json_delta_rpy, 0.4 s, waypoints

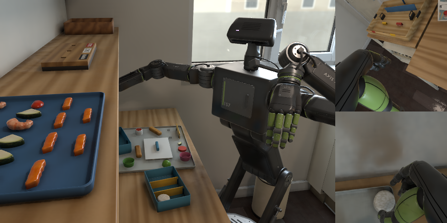R 492 -670 62, 28 21 -94, 43 -90 -7, 35, tips 15 13 124, 15 81 125, 6 44 74, -10 40 66, -21 39 60. L 377 332 375, -1 1 -100, -90 -43 0, 96, tips 15 12 123, 21 -106 124, 4 -106 125, -13 -107 122, -28 -104 102. Base. Camera 1046 678 740, -59 -71 -40, -77 64 0

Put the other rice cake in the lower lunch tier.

{"right": {"position": {"x": 0.6, "y": 1.1, "z": -25.2}, "rotation": {"roll": 0.0, "pitch": -0.1, "yaw": -0.1}, "thumb": {"thumb_x": 0.1, "thumb_y": 0.1, "thumb_z": 0.0}, "middle": {"middle_x": 0.0, "middle_y": 0.0, "middle_z": -0.3}, "ring": {"ring_x": -0.1, "ring_y": -0.1, "ring_z": -0.4}, "little": {"little_x": 0.3, "little_y": 0.0, "little_z": 0.0}}, "base": {"forward": -0.1, "left": 0.1, "turn_left": 0.0}}
